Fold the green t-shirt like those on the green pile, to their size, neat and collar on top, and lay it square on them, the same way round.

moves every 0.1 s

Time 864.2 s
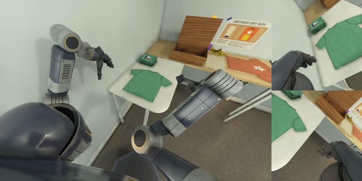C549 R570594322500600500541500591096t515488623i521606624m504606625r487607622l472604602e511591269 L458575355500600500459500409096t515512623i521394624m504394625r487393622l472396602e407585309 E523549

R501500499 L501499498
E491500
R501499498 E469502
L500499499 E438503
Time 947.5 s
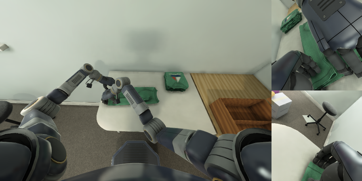C554 R453645330498600500400498498034t515522625i521571625m504572625r487572622l472574609e524614274 L452645359504600500400504498034t515478624i521429625m504428625r488428622l472426609e399587290 E500554

R501505499500500501500 L501505499
R501504499
hold
Li500499500m500500501
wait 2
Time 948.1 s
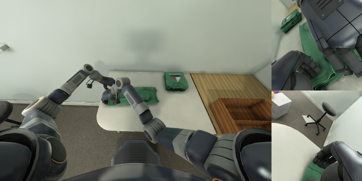C554 R453646330498600500400498498034t515522624i521571625m504572625r487572622l472574609e523614275 L452646360504600500400504498034t515478624i521429625m504429625r488428622l472426609e400587291 E500554

Rt500501500
hold
R501504499500499500500 Lr499500500
R500504499500499498500 Li501498501
R501504499500500497500t500503500i500499500r500494500l501494500 L501502499500500500500t500498500i500499500r500505500l500505500
Rt500509498i500496499m500498499 Lt500493499i500502500m500502500r500506500l500506500
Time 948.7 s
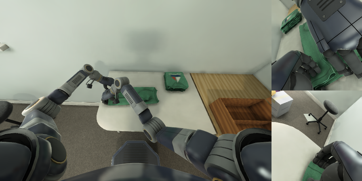C554 R453646331501600500400501498034t516522624i521571625m504572625r487569622l472571609e523614275 L452646360505600500400505498033t515477624i521429625m504429625r487430622l472428609e400588291 E500554

R503503499t501516496i500492498m500496499 L502502499500500500500t500499500i500501500m500501500r501504500l500504500
R503503499500500501500t501517496i500492498m500495499l500498500 L502502499500500499500t500494499i500503500m500502500r500503500l500503500
R503502499i500494499r500499500e499502496 L502501499t501489497i500506499m500503499r500502500l500503500
R503501498500500501500t501507499i499496500m500497500r500498500l500498500e499501496 L502501499t501484496i500508498m500504499
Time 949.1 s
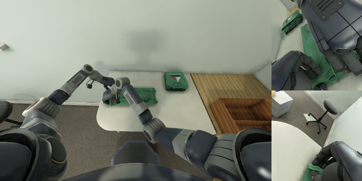C554 R454646330500600500400500498011t516538621i521563624m504567624r487566622l473568609e523614274 L453646359506600501400506498020t516468623i521434625m504432624r487435622l472433609e400588290 E500554

R503501498500500501500t500505499i499496500m500497500r500497500l500497500 L502501499500500499500i500508498m500504499r500502500l500503500
R503501499500500501500t500505499i500496499m500496499r500496500l500496500 L503501499t500492498m500504500r500502500
R503501499500500501500i500495499m500496499r500496500l500496500 L503501499500500499500i500504500m500503500r500503500l500503500
R503501499500500501500 Lt500497499m500503500r500503500
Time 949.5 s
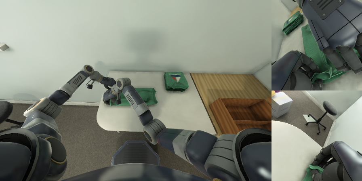C554 R454647330499600500400499498005t516541620i521560624m504563624r487562622l472563609e524615273 L454646360508600501400508498005t516459620i521440623m504437624r487438622l472436609e400589290 E500554

R503501500500500501500t501504499m500497500r500498500l500498500 L502500498500500499500t500497499i500504500r500503500l500503500
R504501500i500496499r500498500 Lt500496499m500503500r500503500
R504501499500500501500t501505499m500497500l500499500 L502501499500500499500i499504499l500502500
R504501499i500495499r500498500l500498500 L503501499t500495499r500502500l500502500
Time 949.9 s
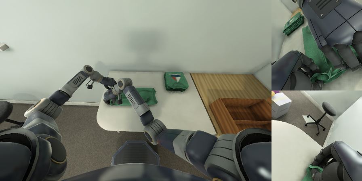C554 R455647330497600500400497498003t516542621i521560624m504562624r487560622l472562609e524615273 L454646359510600501401510498003t516459621i521442624m504440624r487441622l472439609e401589290 E500554

Rr500498500 L503501499500500499500i500504499m500502500r500502500l500502500
Rt500505498i500494498m500497499 Lt501494499i500504499m500502500
R502501499r500498500l500499500 Ll500502500
Rt500504499i500495499 Lt500496499r500502500
Rt500503499 Lt500499500i500503500l500502500
Rt500503500 Lt500501501i500502500m500500501
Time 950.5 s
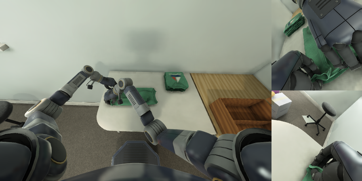C554 R456646330497600500400497498003t516542621i521559624m504562624r487558622l472560609e525616273 L455646360511599501401511498002t516458621i521442624m504441624r487443622l472441609e401590290 E500554

Rt500502500r500499499l500499500 L501501499t500502501i500501500r500501500
Rt500501500i500497499m500498500 Lt499503501r500501500
Rt500498501r500498500l500499500 Lt499503501i500500501r500502500l501501500
Rt499497501i500499500l500499500 Lt499503501i500499501
Rt499496502m500499500 Lt499503501
Rt499495502 Ll500501500
hold
Rl500499500
Rt499495501i499500500r500499499
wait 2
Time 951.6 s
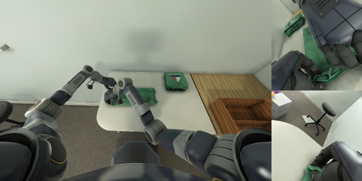C554 R456646331497600500400497498006t516539622i521560625m504561625r487556621l472557609e525616273 L455646360511599501401511498007t515464624i521443625m504441624r487445622l473444609e401590290 E500554

hold
Ri501500500
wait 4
Lt500501501
hold
Lr500501500
Lt500501500m500500501l500501500
hold
Lr500501500
hold
hold
hold
Rt500501501i500498500m501498500
Rt501507498i499494498m501497499 Lr500497500l500497500
Rt501513495i499491497m500495498 Lr500495500l500494500
